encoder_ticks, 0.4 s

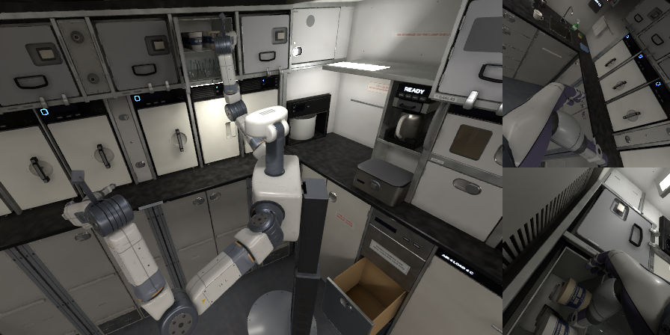R joints 132 36 -40 69 -34 -101 96, 341 -549 1912, 69 -72 11, -72 -69 0, 84, tips 15 -3 124, 21 96 125, 4 96 126, -12 97 122, -28 97 106. L joints 70 48 -4 101 74 -91 97, 563 303 1546, 40 -89 -23, -85 -45 26, 96, tips 15 12 123, 21 -106 124, 4 -106 125, -13 -107 122, -28 -104 102. Torso joints 864. Base. Camera 20 761 1943, 13 -84 -52, -99 -13 -5
3547,2458,1589,2836,1667,897,3135,84,15,-3,124,21,96,125,4,96,126,-12,97,122,-28,97,106,2840,2593,2000,3201,2887,1015,3153,96,15,12,123,21,-106,124,4,-106,125,-13,-107,122,-28,-104,102,864,0,0,2048

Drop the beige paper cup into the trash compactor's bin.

3535,2481,1587,2747,1688,989,3204,84,15,-3,124,21,96,125,4,96,126,-12,97,122,-28,98,106,2840,2594,2001,3200,2888,1014,3153,96,15,12,123,21,-106,124,4,-106,125,-13,-107,122,-28,-104,102,864,0,0,2048
